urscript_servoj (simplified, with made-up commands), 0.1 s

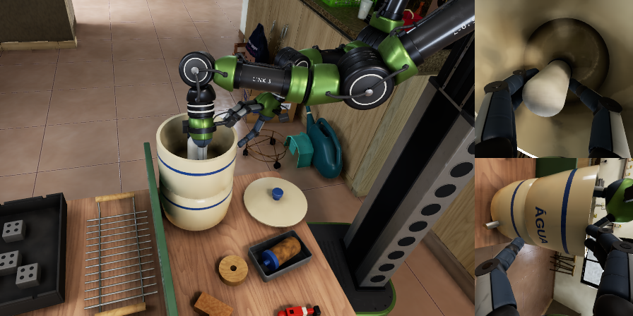R joints -29 -1 97 2 -73 -6, 547 58 246, 73 51 -45, 37 26 89, 96, tips 0 -57 146, 12 56 146, -12 56 146. L joints -9 34 58 -22 -100 -71, 653 138 232, 5 -27 -96, -20 94 -28, 42, tips 0 29 144, 12 -30 146, -12 -30 146. Torso joints 845. Base. Camera 640 787 806, -11 -74 -67, -99 5 10
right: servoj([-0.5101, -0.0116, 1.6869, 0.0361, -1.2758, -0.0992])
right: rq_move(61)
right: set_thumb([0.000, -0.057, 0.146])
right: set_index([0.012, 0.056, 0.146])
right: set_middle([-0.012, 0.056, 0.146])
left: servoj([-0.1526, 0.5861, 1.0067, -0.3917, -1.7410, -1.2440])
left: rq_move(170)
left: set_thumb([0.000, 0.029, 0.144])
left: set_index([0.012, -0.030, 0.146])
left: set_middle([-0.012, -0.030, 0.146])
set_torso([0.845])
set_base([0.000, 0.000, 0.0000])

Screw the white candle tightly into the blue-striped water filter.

right: servoj([-0.5106, 0.0017, 1.6541, 0.0330, -1.3073, -0.0984])
right: rq_move(92)
right: set_thumb([0.000, -0.057, 0.145])
right: set_index([0.012, 0.028, 0.146])
right: set_middle([-0.012, 0.028, 0.146])
left: servoj([-0.1547, 0.5743, 1.0276, -0.4029, -1.4891, -1.8296])
left: rq_move(200)
left: set_thumb([0.000, -0.001, 0.132])
left: set_index([0.012, -0.003, 0.137])
left: set_middle([-0.012, -0.003, 0.137])
set_torso([0.844])
set_base([0.000, 0.000, 0.0002])
